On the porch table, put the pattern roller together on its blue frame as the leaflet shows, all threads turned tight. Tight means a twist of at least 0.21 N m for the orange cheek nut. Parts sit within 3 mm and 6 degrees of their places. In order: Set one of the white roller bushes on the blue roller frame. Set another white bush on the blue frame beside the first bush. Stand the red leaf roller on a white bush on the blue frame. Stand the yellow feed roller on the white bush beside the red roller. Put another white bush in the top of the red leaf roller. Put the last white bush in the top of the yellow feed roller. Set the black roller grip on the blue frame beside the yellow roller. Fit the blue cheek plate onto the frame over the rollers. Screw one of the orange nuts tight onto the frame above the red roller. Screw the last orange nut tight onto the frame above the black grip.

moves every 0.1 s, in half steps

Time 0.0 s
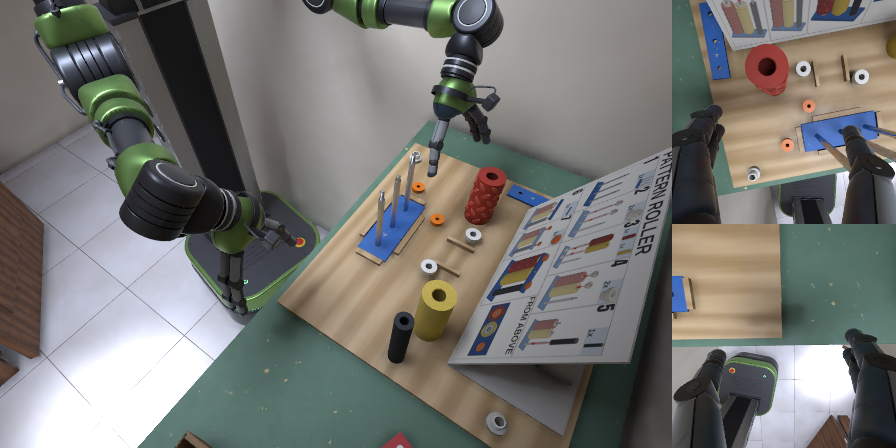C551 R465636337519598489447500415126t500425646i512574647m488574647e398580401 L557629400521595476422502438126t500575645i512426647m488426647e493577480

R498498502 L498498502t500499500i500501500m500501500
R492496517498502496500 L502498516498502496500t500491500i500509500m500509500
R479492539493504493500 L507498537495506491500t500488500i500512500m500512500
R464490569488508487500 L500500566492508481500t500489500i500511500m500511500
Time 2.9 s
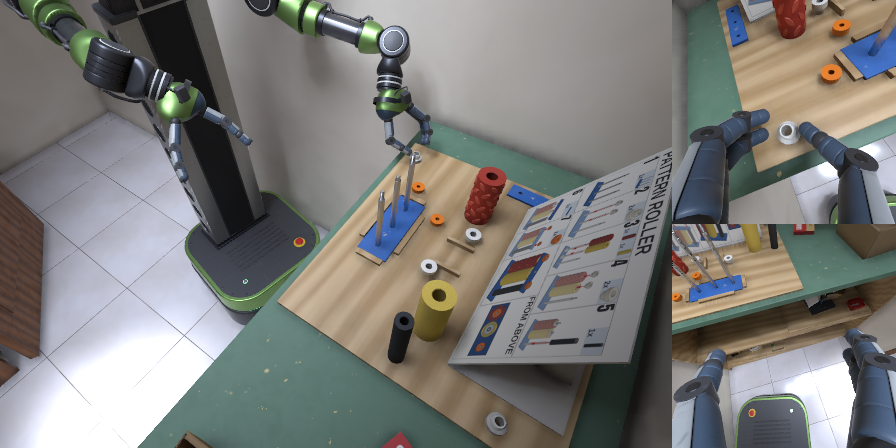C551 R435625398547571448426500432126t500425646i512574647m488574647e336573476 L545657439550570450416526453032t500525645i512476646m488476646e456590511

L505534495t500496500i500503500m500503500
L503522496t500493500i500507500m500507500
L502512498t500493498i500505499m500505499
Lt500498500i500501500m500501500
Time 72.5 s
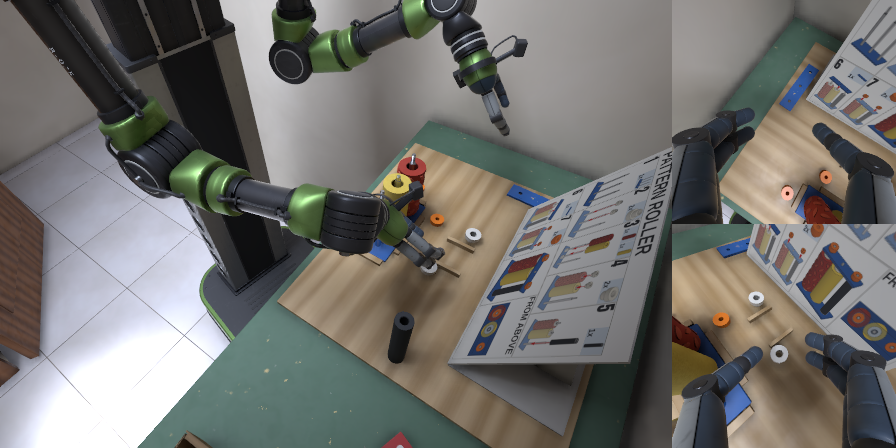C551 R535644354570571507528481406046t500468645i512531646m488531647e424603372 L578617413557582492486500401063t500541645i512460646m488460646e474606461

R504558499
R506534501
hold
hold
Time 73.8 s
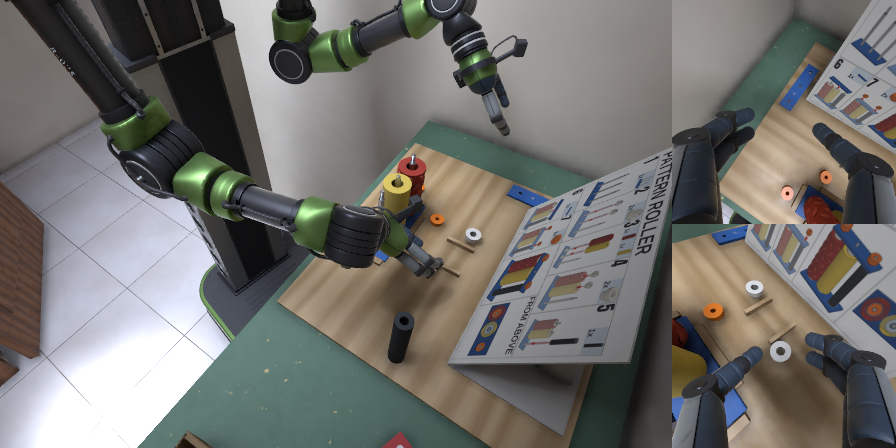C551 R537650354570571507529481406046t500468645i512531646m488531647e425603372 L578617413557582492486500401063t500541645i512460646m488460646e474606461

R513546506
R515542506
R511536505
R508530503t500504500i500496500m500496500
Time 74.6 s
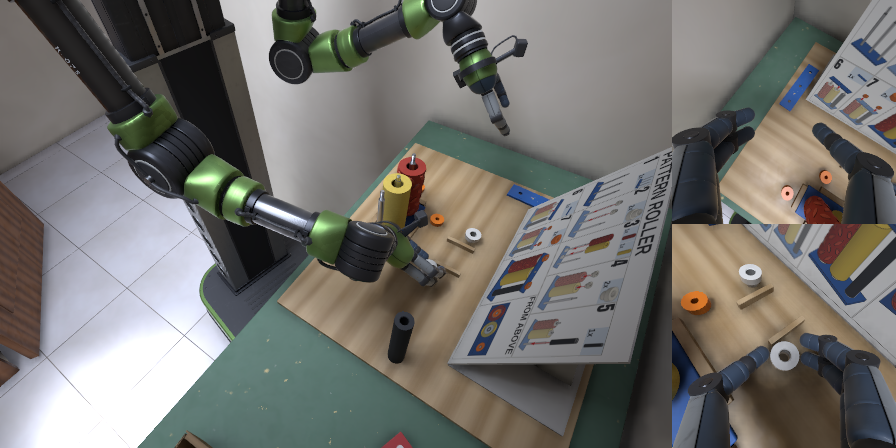C551 R540661355570571507529481406033t500475644i512525646m488525646e430601370 L578617413557582492486500401063t500541645i512460646m488460646e474606461

hold
Ri500496500
Rt500507498i500494499m500495499
Rt500515495i500489497m500488497
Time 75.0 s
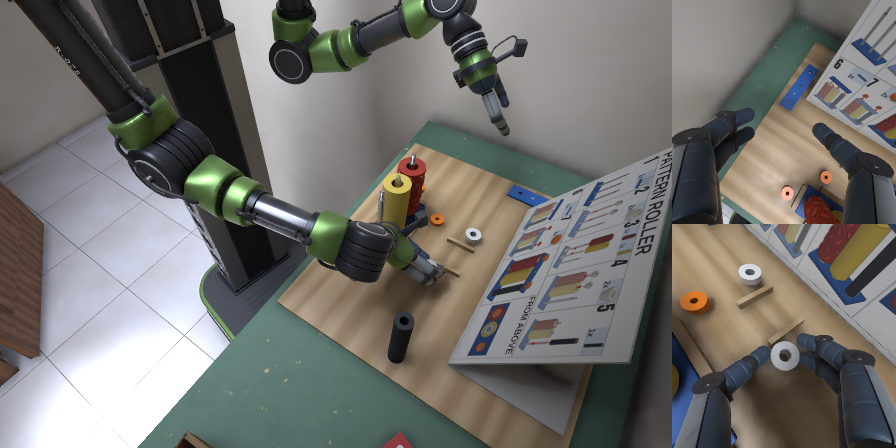C551 R540661355570571507529481406027t500478645i512521646m488523647e430601370 L578617413557582492486500401063t500541645i512460646m488460646e474606461

R498486500t500517493i500488496m500486495
R498462500t500511496i500493498m500487496
R498436502t500507498m500487496
R501414506t500503500i500502501m500488497
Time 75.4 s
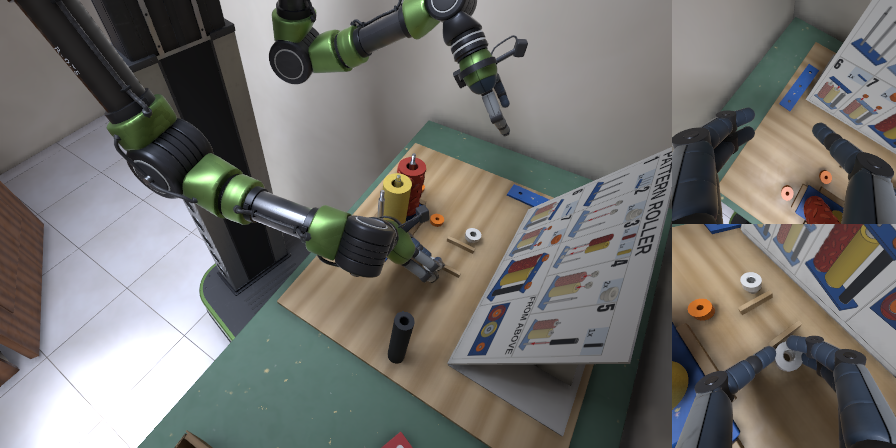C551 R540656354570571507529481406017t500483643i512511643m488525647e429602371 L578617413557582492486500401063t500541645i512460646m488460646e474606461

R505396509500498500500t500501501i500504502m500489498
R510380513500496498500t500501501i500505502m500491498
R512370515t500501500i500505501m500493498
R512364515500496500500t500501500i500504501m500495498
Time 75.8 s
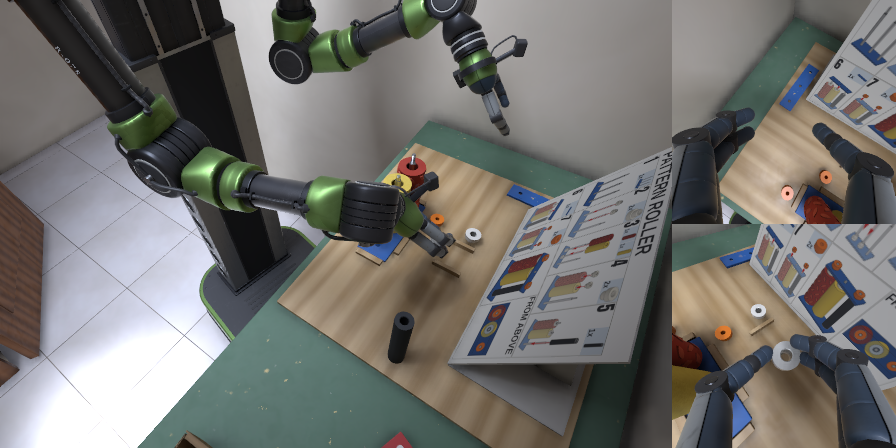C551 R542636356571570508530480407022t500480645i512516645m488523647e429601371 L578617413557582492486500401063t500541645i512460646m488460646e474606461

R512362517500496500500t500501500i500504501
R511364523500494500500t500501500m500496499
R504386546t500501500
R492420582500494500500t500501500m500497500
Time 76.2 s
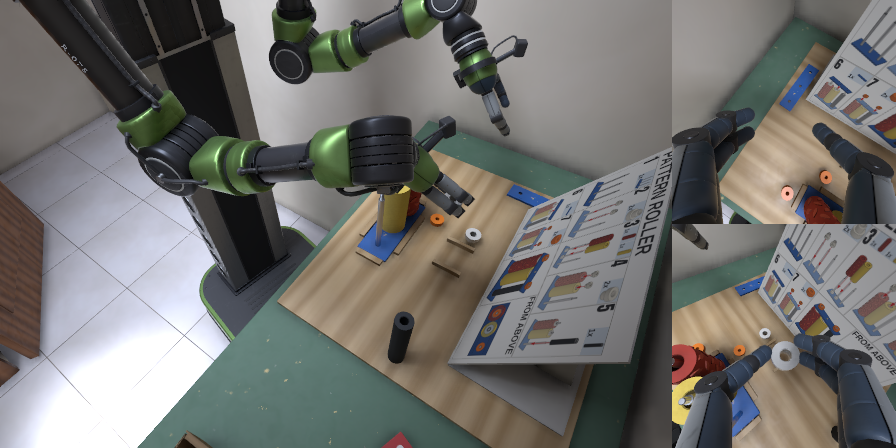C551 R544614360570571510533480408025t500478646i512519646m488523647e435599370 L579617413557582492486500401063t500541645i512460646m488460646e474606461

R478460610i500501501
R466490625502494500500m500498499
R456510627t500501499i500501500m500498499
R449520619500496500500
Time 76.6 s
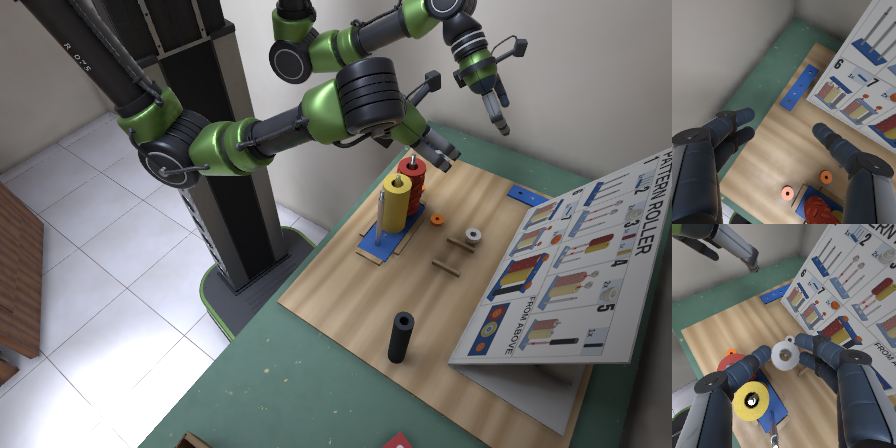C551 R540610381570571512535480409026t500478646i512520647m488523647e430602377 L578617413557582492486500401063t500541645i512460646m488460646e474606461

R454528599500496500500
R466534569t500502500m500497500
R479530539t500505499i500498500m500494499
R488520518t500506498i500496499m500493498
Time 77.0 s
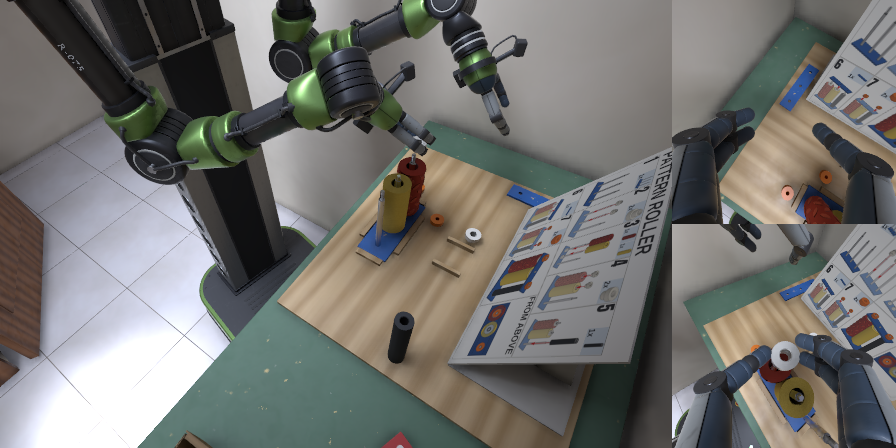C551 R534615394569571513537480409026t500478646i512520646m488522647e422604381 L578617413557582492486500401063t500541645i512460646m488460646e474606461

Ri500497499m500494498
Rt500503499i500499500m500495499
Rt500501500i500501500m500495499
R498498500m500495499
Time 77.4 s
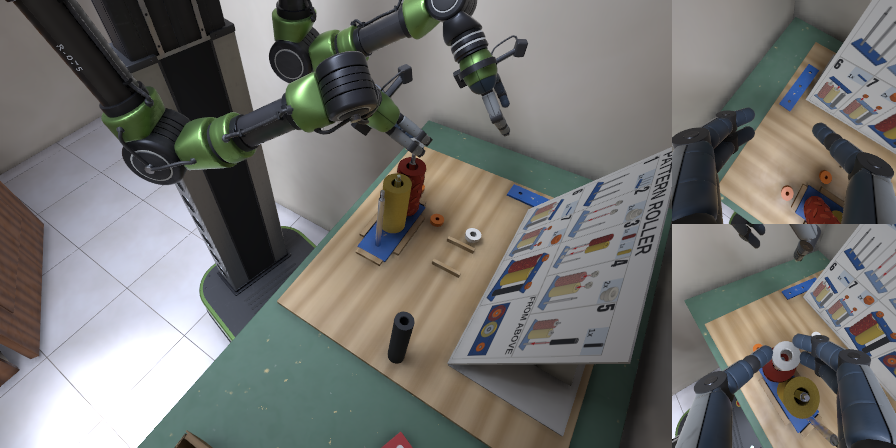C551 R533616395569571513537480409024t500479645i512518646m488523647e421604382 L579617413557582492486500401063t500541645i512460646m488460646e474606461

Rt500501500m500496499
Rt500501500i500501501
hold
Rt500501500i500501501m500497499
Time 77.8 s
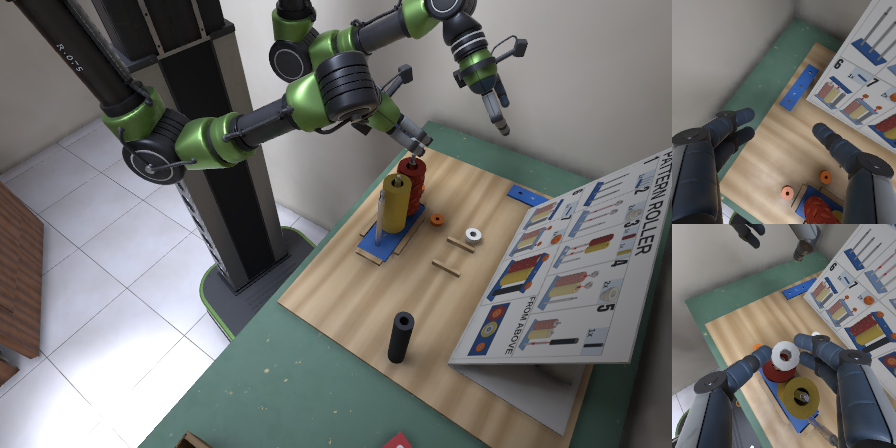C551 R534616395569571513537480409025t500478646i512519646m488523647e421604382 L578617413557582492486500401063t500541645i512460646m488460646e474606461

Ri500501500
hold
hold
R496508501
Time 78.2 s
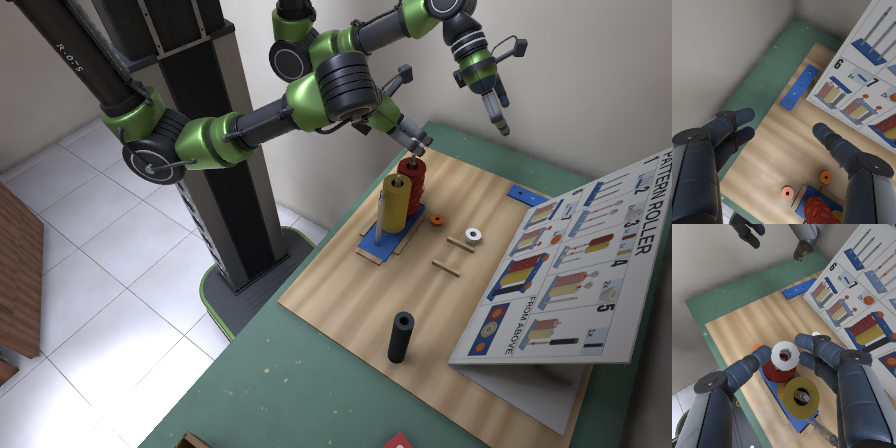C551 R534616395569571513537480409026t500478646i512520646m488522647e421604382 L578617413557582492486500401063t500541645i512460646m488460646e474606461

R496518501
R496526501
R496526501
R498524500
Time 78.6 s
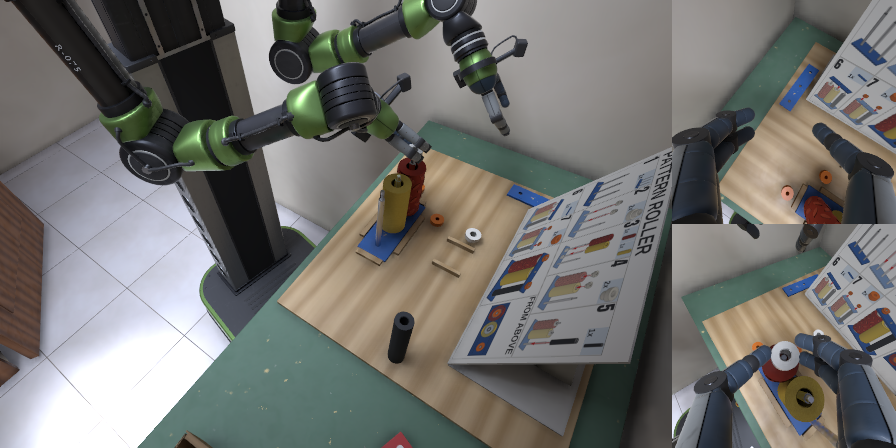C551 R533620395569571513537480409026t500478646i512520646m488522647e420605382 L578617413557582492486500401063t500541645i512460646m488460646e474606461

R498524500
R496524501
R496524501
R496522501
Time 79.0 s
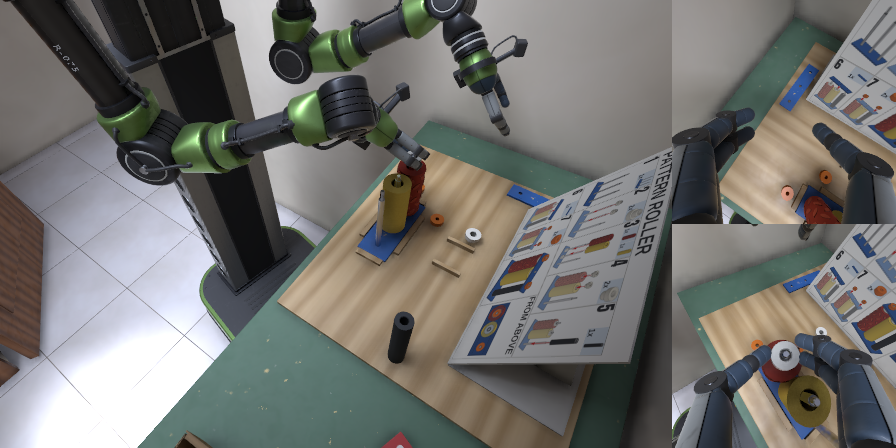C551 R533625395569571513537480409026t500478646i512520646m488522647e419605382 L578617413557582492486500401063t500541645i512460646m488460646e474606461

R498522500
R498514500
hold
hold
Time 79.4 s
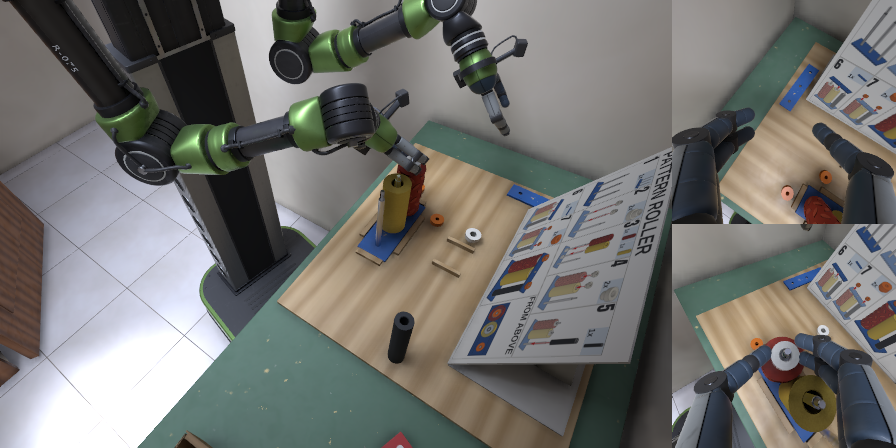C551 R533627395569571513537480409026t500478646i512520646m488522647e418605382 L578617413557582492486500401063t500541645i512460646m488460646e474606461

hold
Rt500501500m500498500
Rm500499500
Rt500499500i500501500m500501500
Rt500498500i500503500m500502500
Rt500496500i500504500m500504500
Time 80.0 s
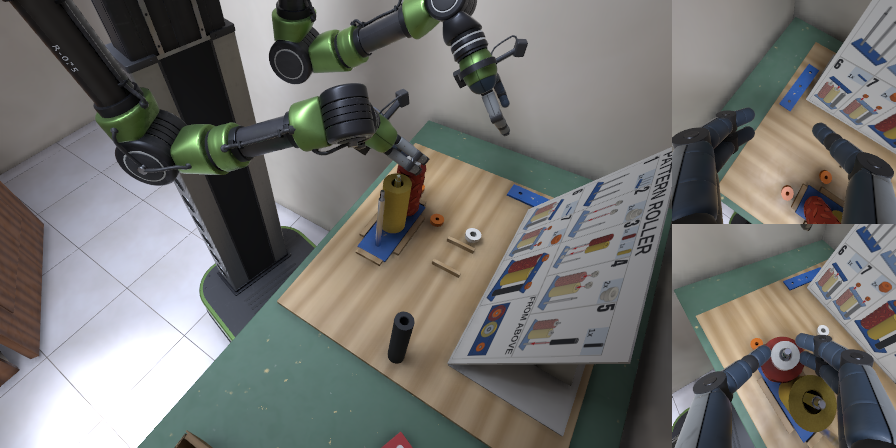C551 R533627395569571513537480409029t500476646i512522646m488524647e418605382 L578617413557582492486500401063t500541645i512460646m488460646e474606461

Rt500495500i500505500m500505500
Rt500494500i500506500
Ri500505500
hold
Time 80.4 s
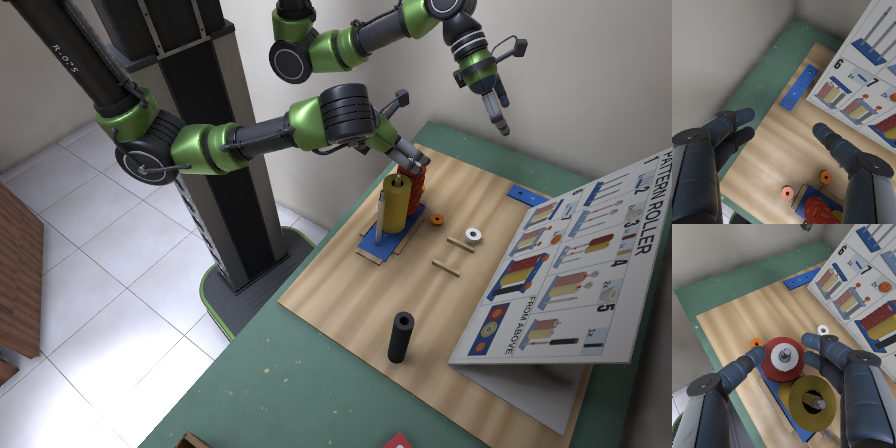C551 R533627395569571513537480409040t500471646i512528647m488528647e418605382 L578617413557582492486500401063t500541645i512460646m488460646e474606461

Rm500501499
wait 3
R484480498
R473458493t500498499i500503500m500502500
R479436480500498498500
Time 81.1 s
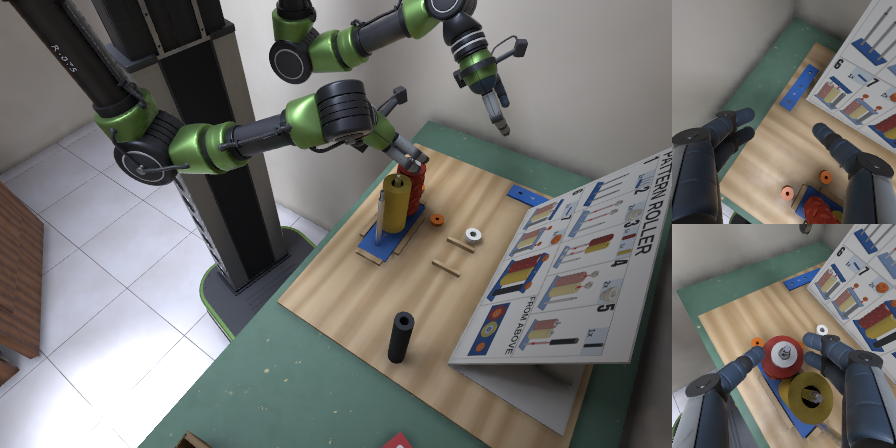C551 R532624395569571513537480409042t500470646i512529647m488529646e417605382 L579617413557582492486500401063t500541645i512460646m488460646e474606461

R502426467t500498500
R542436452500496500500
R579454442500496500500
R601484435500494500500
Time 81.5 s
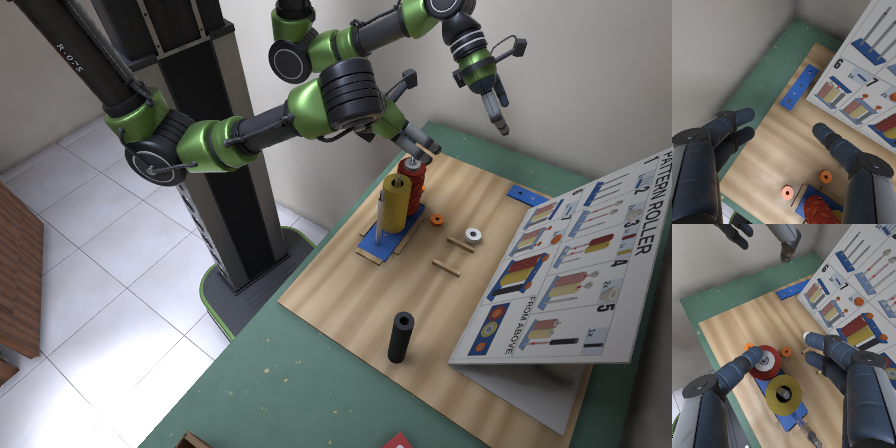C551 R537614388570570514539480410046t500468646i512531647m488531646e426603379 L578617413557582492486500401063t500541645i512460646m488460646e475606461

R603512436500494500500
R584550447500494500500
R563582460
R545608470500496500500
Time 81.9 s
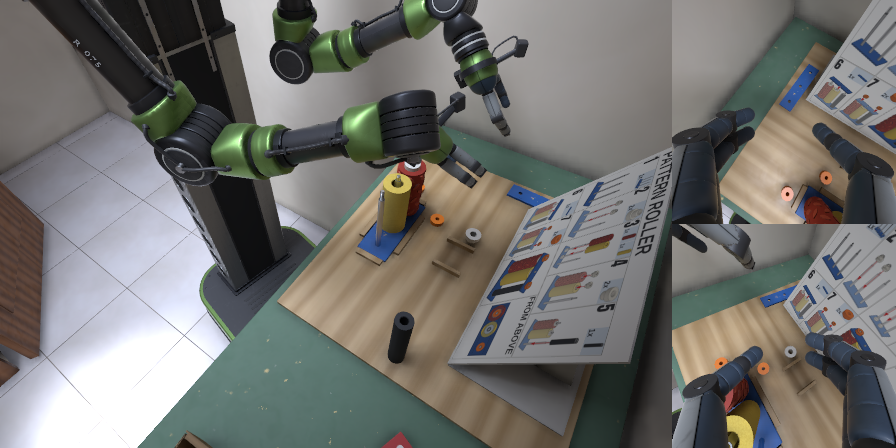C551 R553620378569571517542481411046t500468646i512531647m488531646e440597374 L579617413557582492486500401063t500541645i512460646m488460646e474606461

R537618475500496498500
R533618478500496498500
R532612480498496500500
R525592489
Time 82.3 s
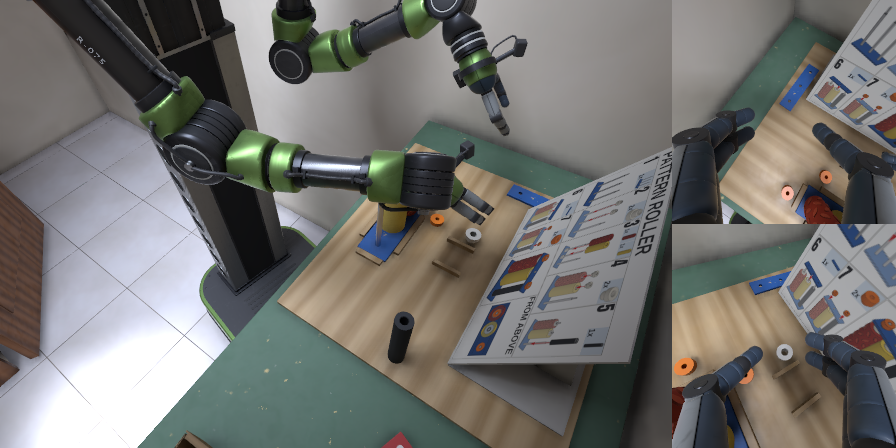C551 R560640373568570519544481412046t500468646i512531647m488531646e446594371 L578617413557582492486500401063t500541645i512460646m488460646e474606461

R518570496
R508540501
hold
hold
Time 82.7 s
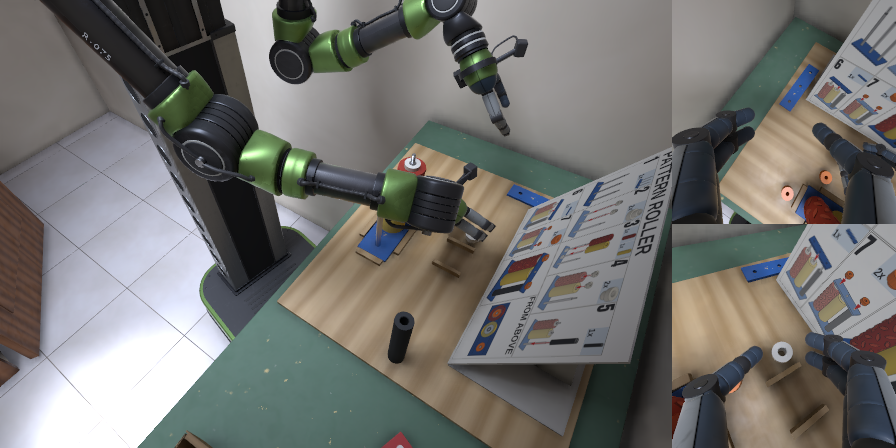C551 R563650373568571519545480413046t500468646i512531647m488531646e451591370 L579617413557582492486500401063t500541645i512460646m488460646e474606461

R496500501
hold
hold
hold
hold
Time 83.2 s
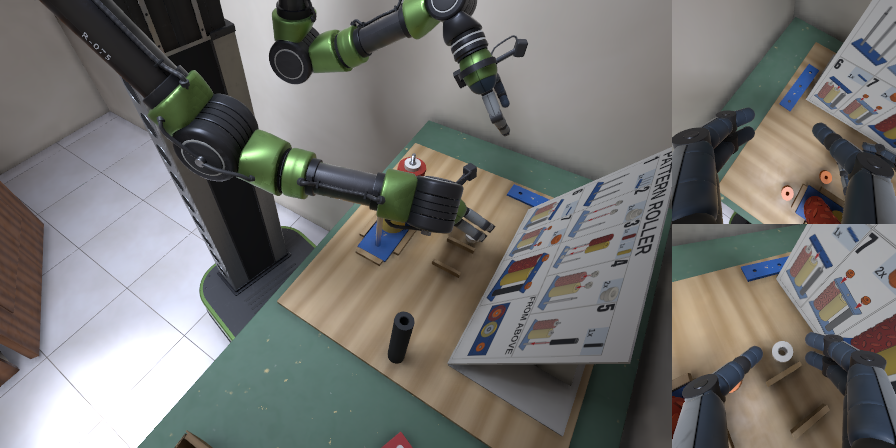C551 R563650373568571519545480413046t500468646i512531647m488531646e451591370 L579617413557582492486500401063t500541645i512460646m488460646e474606461

hold
R502516502
R508534503
R515542504
R513540504
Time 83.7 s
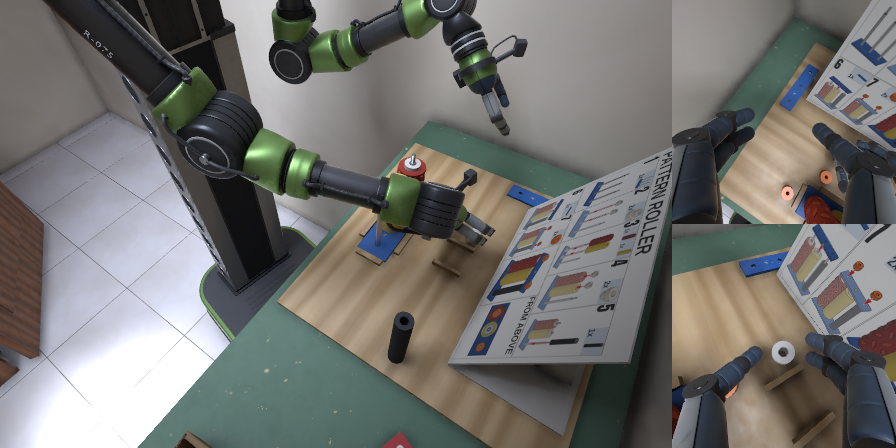C551 R564655373568571519545480413046t500468646i512531647m488531646e454589370 L578617413557582492486500401063t500541645i512460646m488460646e474606461

R510536503
R506530503t500505500i500496500m500496500
R504518501500500498500t500508500i500493500m500493500
Rt500508498i500494499m500494499
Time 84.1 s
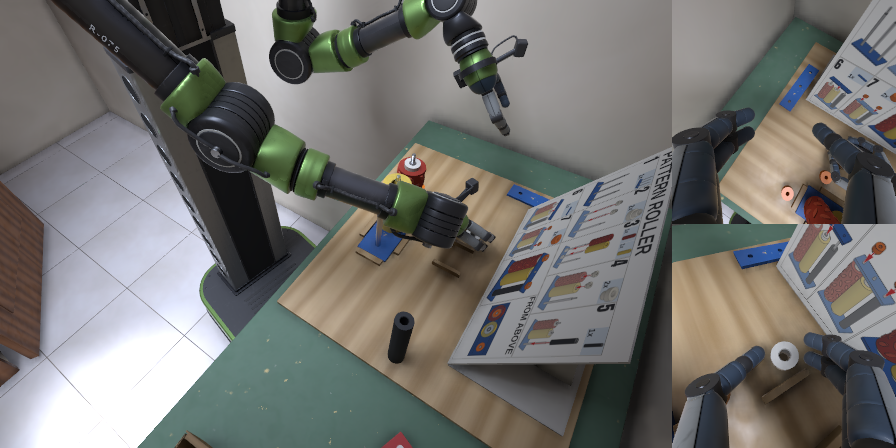C551 R566660374568571519545480413039t500472646i512528647m488528646e458586369 L579617413557582492486500401063t500541645i512460646m488460646e474606461

Rt500503500i500498500m500498500
Rt500504500i500495500m500496500
hold
hold
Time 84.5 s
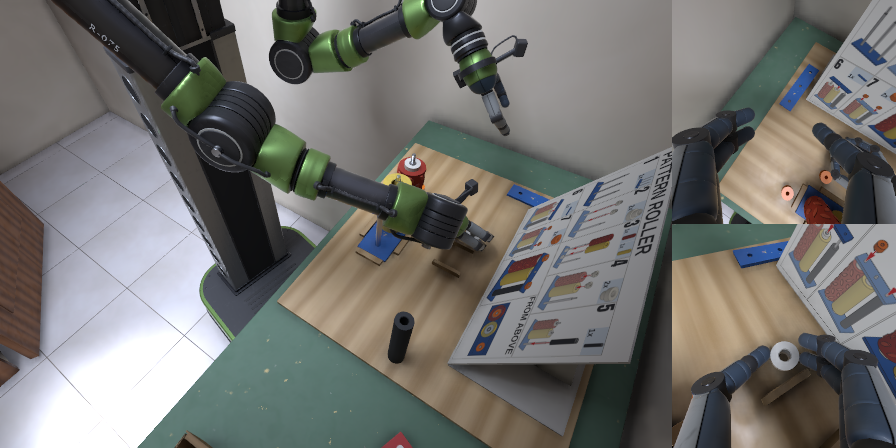C551 R566661374568570519545480413029t500477645i512523646m488523646e459585369 L578617413557582492486500401063t500541645i512460646m488460646e474606461

Rt500509498i500494499m500494499
Rt500514495i500491497m500490497
R498486500t500511496i500493498m500491498
R498462500t500507498m500491498
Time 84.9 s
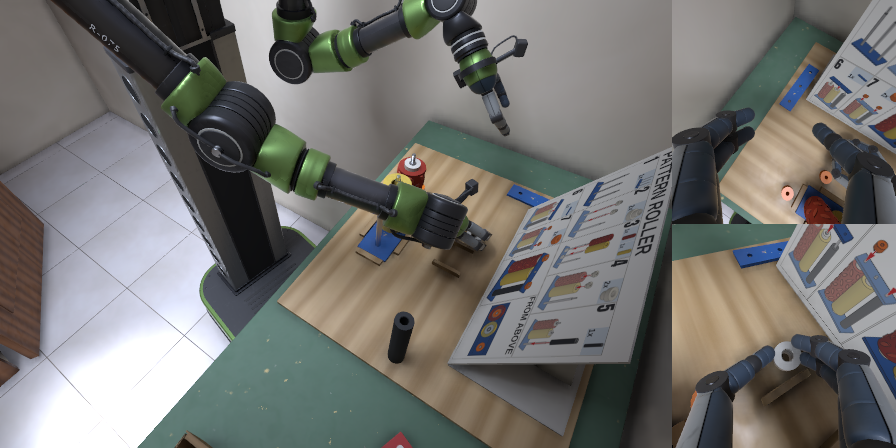C551 R566660374568570519545480413020t500482644i512515644m488524647e458586369 L579617413557582492486500401063t500541645i512460646m488460646e474606461

R494436501t500503500i500501501m500492499
R484414502t500501500i500503501m500493498
R474398505t500501500i500504501m500494498
R465384509t500501500i500504501m500495499
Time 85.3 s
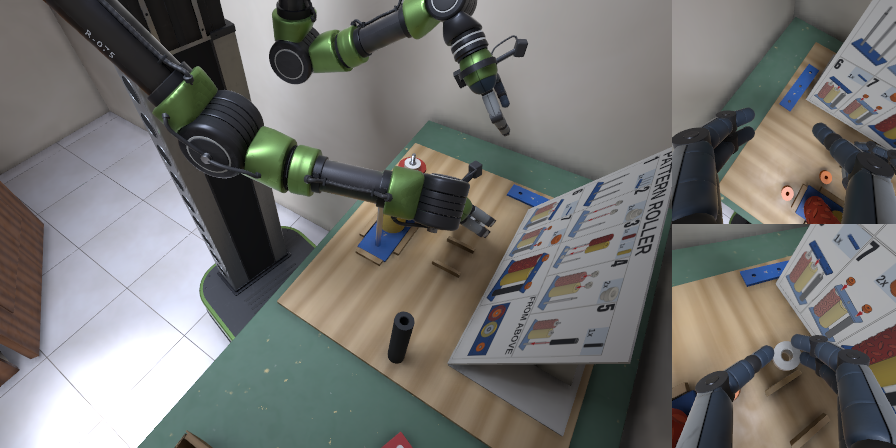C551 R565647374568570519545480413022t500481645i512517645m488523647e452591370 L579617413557582492486500401063t500541645i512460646m488460646e474606461

R459374509t500501500m500496499
R455368510t500501500i500502501m500497499
R449372513t500501500
R437380514t500501500i500502501
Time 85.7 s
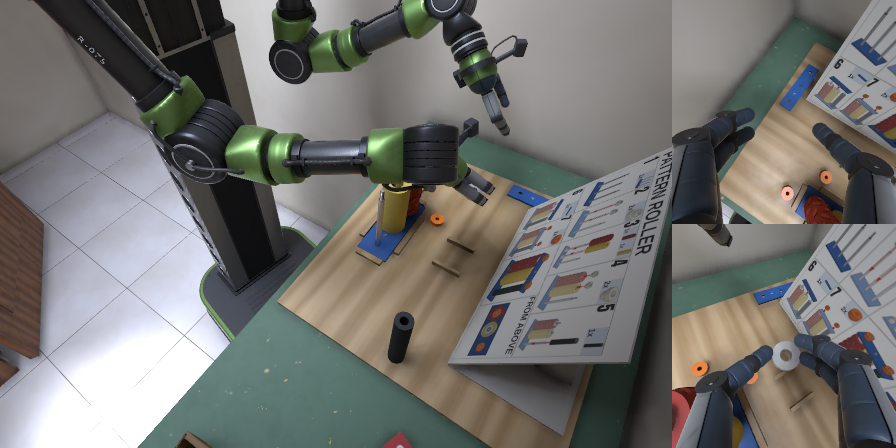C551 R558625376569570519544480413024t500479646i512519646m488523647e445595372 L578617413557582492486500401063t500541645i512460646m488460646e474606461

R416406521t500501500m500498500
R392440526i500501500
R377472528t500501500
R371490529
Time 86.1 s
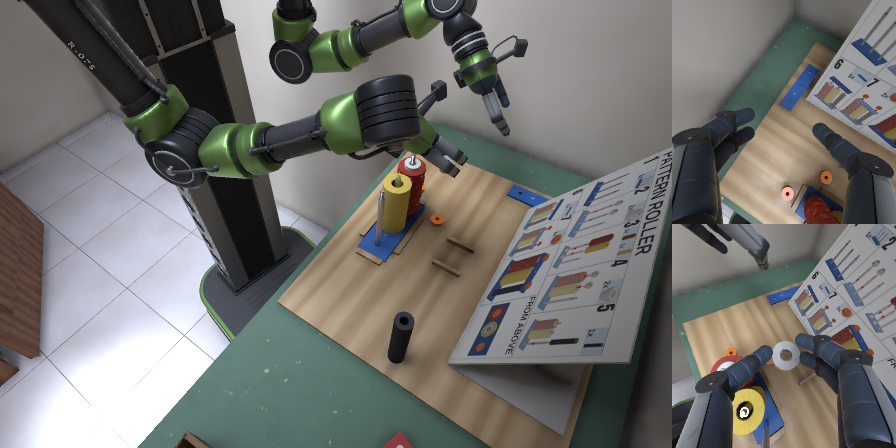C551 R541613380569570519544480413025t500479646i512521647m488523647e433601375 L579617413557582492486500401063t500541645i512460646m488460646e474606461

R388504526
R418518521t500501499
R453522512
R478516505
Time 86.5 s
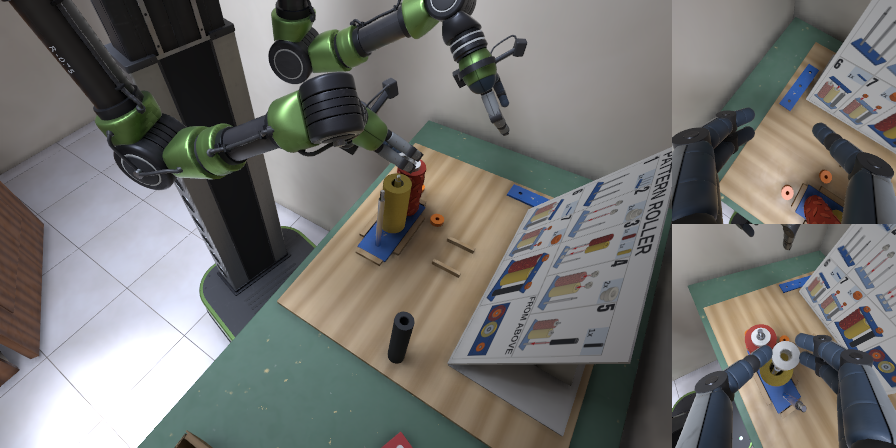C551 R526615383569570519545480413026t500479645i512521646m488523647e419605379 L578617413557582492486500401063t500541645i512460646m488460646e474606461

hold
Rm500497499
Rt500502500i500499500m500496499
R496498502
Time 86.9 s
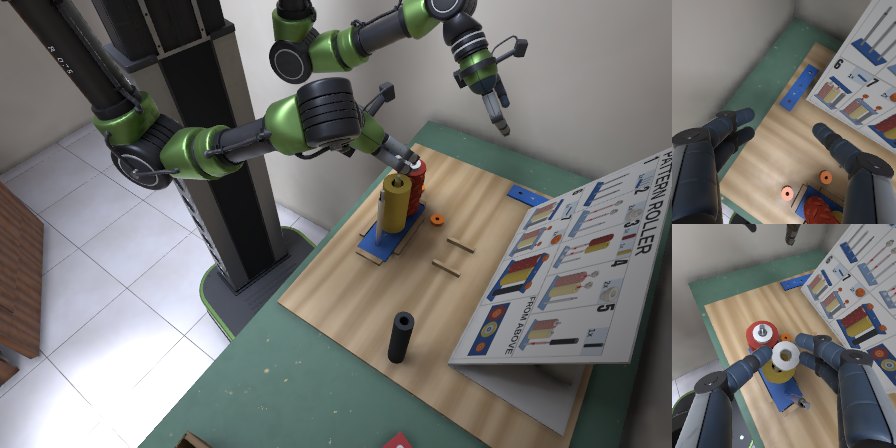C551 R525616383568570519545480413025t500479645i512521646m488523647e418605379 L579617413557582492486500401063t500541645i512460646m488460646e474606461

hold
Rm500497499
hold
Rt500501500i500501500
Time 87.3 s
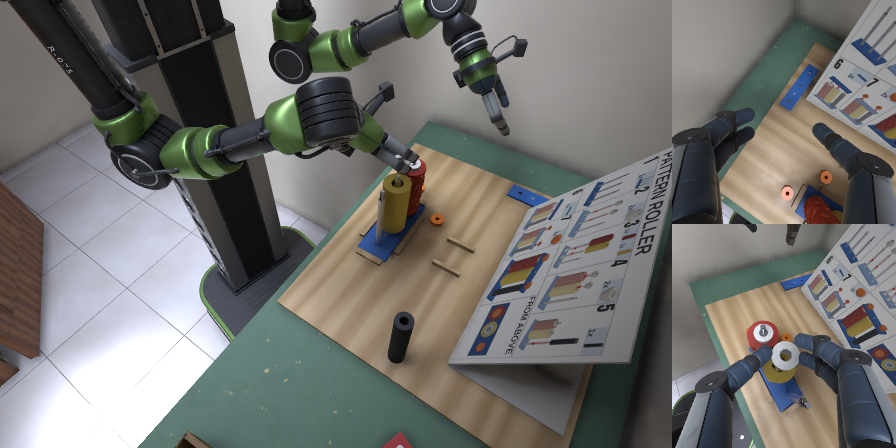C551 R525616384568570519545480413025t500479646i512520646m488522647e418605379 L578617413557582492486500401063t500541645i512460646m488460646e474606461

Rm500498500
hold
hold
R496514501
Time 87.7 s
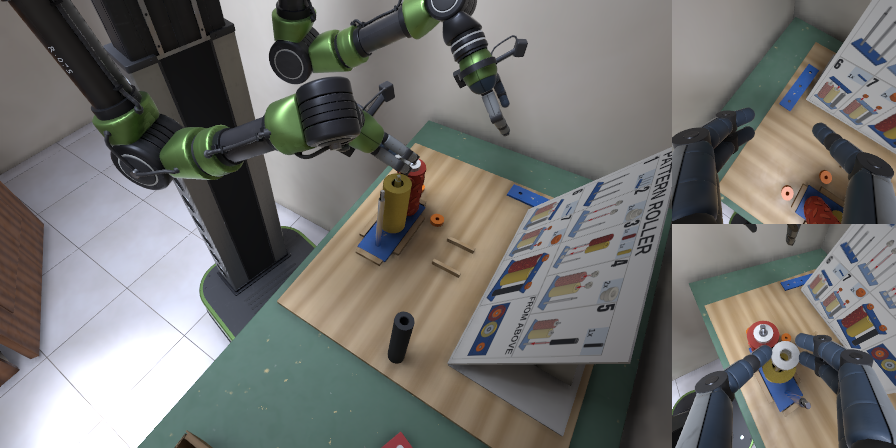C551 R525616384568570519545480413026t500479646i512521646m488523647e418605379 L578617413557582492486500401063t500541645i512460646m488460646e474606461

R494528499m500498499
R494534499
R496532499
R496528501
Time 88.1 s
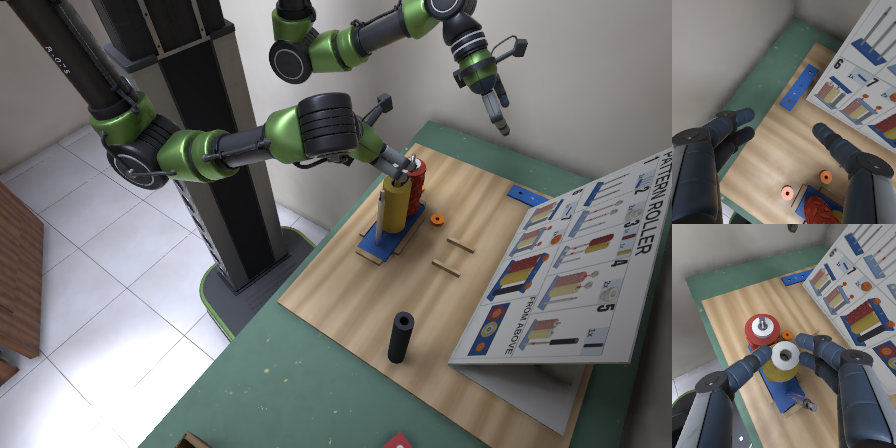C551 R525622383569570519545480413026t500478646i512521646m488523647e416605380 L578617413557582492486500401063t500541645i512460646m488460646e474606461

R496528501
R496528501
R498526500
R498518500
